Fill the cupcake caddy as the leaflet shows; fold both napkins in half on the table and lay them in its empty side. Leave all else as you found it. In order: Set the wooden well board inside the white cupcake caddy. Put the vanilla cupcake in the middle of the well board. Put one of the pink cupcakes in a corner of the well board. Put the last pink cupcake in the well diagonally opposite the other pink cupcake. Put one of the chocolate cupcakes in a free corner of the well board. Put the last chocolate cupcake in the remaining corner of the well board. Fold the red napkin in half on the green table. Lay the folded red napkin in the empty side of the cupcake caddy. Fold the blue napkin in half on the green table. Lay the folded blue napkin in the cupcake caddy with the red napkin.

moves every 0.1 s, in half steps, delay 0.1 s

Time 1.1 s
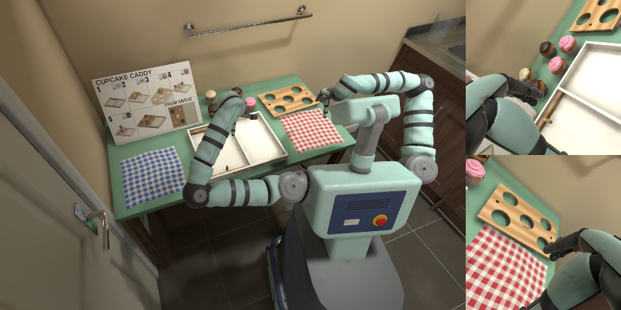C552 R596678454500600500491500600080t513490603i518589604m503590605e672640441 L503677426500600499508499400081t513510603i518411604m503410605e478668344

Re502480498 Le500454480
Re502482496 Le500454482
Re502480496 L502498500e502452482
Re500482496 Le501454486
Re500482496 Le499456488
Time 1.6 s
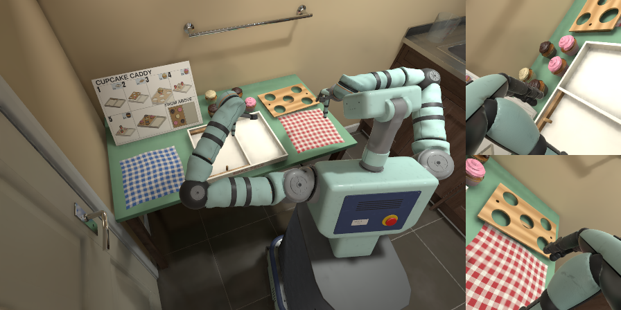C552 R596678454500600500491500600080t513490603i518589604m503590605e673634440 L503677426500600499508499400081t513510603i518411604m503410605e478658339

Re501480494 Le499450488
Re501480494 L502496496e501446488
Re501482494 Le501448492
Re501484494 L502496498e501450494
Re499484494 Le500450496
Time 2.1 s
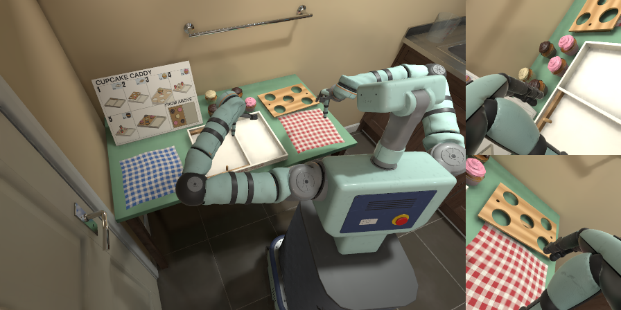C552 R596678454500600500491500600080t513490603i518589604m503590605e673627437 L503677426500600499508499400081t513510603i518411604m503410605e478642334

R502498498e499484494 L502494498e500452498
Re499484492 Le500454500
Re499488494 Le500458502
R502494498e498490496 Le500466502
Re498492496 Le500472504
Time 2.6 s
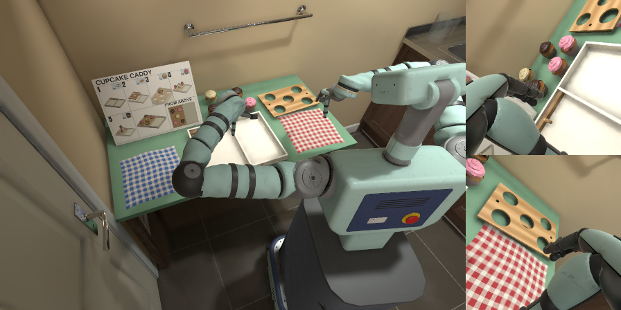C552 R596678453500600500491500600080t513490603i518589604m503590605e672623436 L503677426500600499508499400081t513510603i518411604m503410605e478630334

R504496498 Le501478506
L502492498
Re498496498 Le500490502
hold
hold
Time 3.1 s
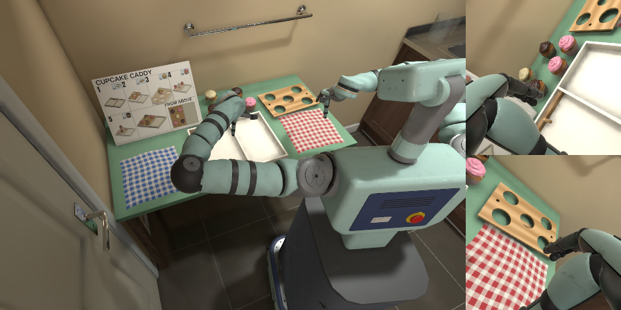C552 R596677454500600500491500600080t513490603i518589604m503590605e672621435 L503676426500600499508499400081t513510603i518411604m503410605e478626334

hold
hold
hold
hold
B501501503
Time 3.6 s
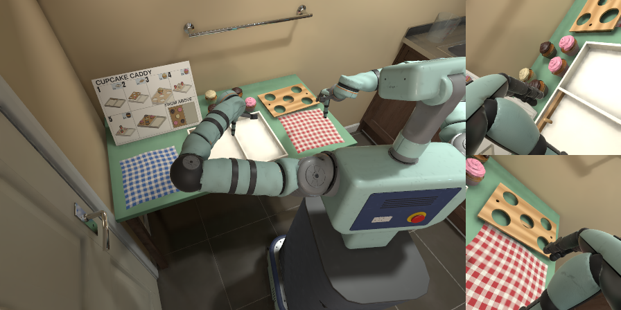C552 R596678454500600500491500600080t513490603i518589604m503590605e672622435 L503677426500600499508499400081t513510603i518411604m503410605e478626334

B502502510
B503503519
B505505528
B507507537
B509508545
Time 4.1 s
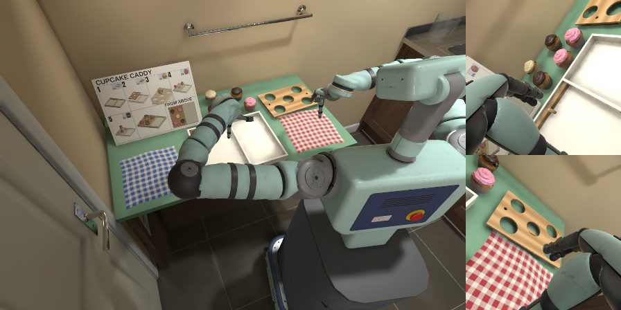C552 R586677454500600500484500599080t513490603i518589604m503590605e661622442 L495676420500600499515499401081t513510603i518411604m503410605e476626325

B510510552
B511511559
B512512565
B513513570
B514514575
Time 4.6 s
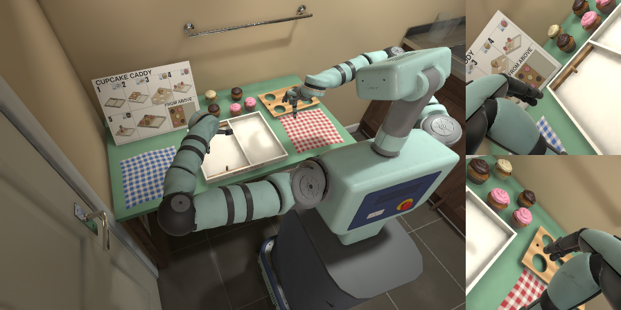C552 R555677451500600500463500593080t513490603i518589604m503590605e629621456 L473676398500600499536499407081t513510603i518411604m503410605e476626299

B515515578
B515515580
B515515580
L504496498 B515516580
B515516579
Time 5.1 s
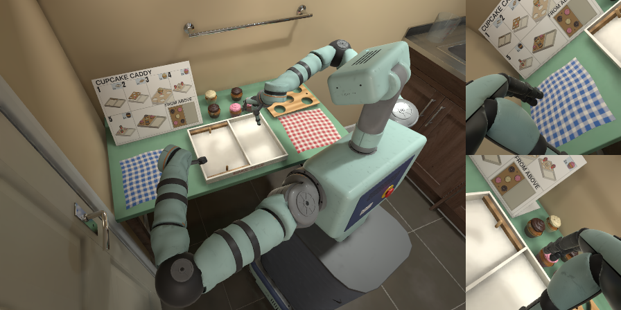C552 R514678435500600500437500578080t513490603i518589604m503590605e583621462 L452676360500600499562499422081t513510603i518411604m503410605e485626267

R502496498 B514515577
B513514574
B513513569
B512512564
B511510558
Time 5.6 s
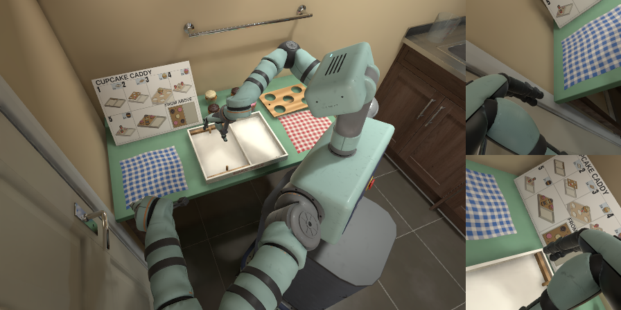C552 R482677410500600500418500557080t513490603i518589604m503590605e542621456 L443677321500600500582499442081t513510603i518411604m503410605e500626241

B510509551
B508508544
B507507536
B505505526
B503503517
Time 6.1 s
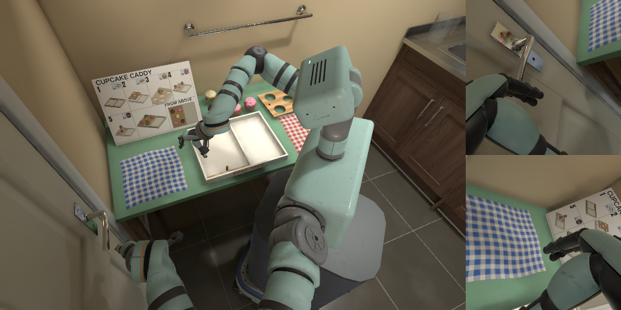C552 R467677392500600500410500543080t513490603i518589604m503590605e522621448 L444677298501600500590499456081t513510603i518411604m503410605e511626230

B502501509
hold
hold
hold
hold
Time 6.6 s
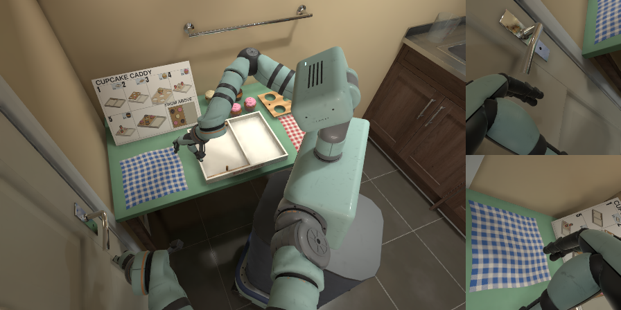C552 R465677388500600500408500540080t513490603i518589604m503590605e518621446 L444676294501600499591499459081t513510603i518411604m503410605e513626227

hold
R504498498498500500500
R509504495492500497500
R515512487485500490500
R522520478475502485500e501528512
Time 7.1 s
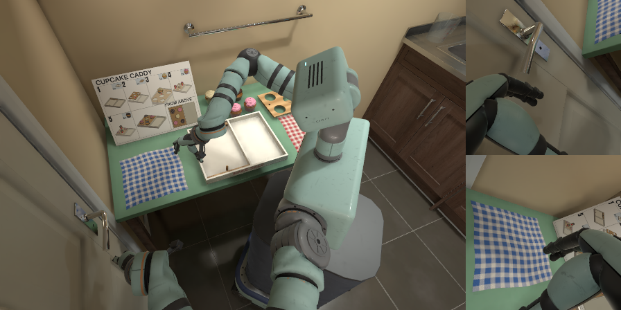C552 R466678387502600496408503540080t513490603i518589604m503590605e518624447 L444676293501600500591499459081t513510603i518411604m503410605e513626227

R529524467464504480500e504538519
R539524456452506473500e508552525
R545520448441508470500e511562527
R548510440431512465500e517574530
R548492439422516460500e523584530
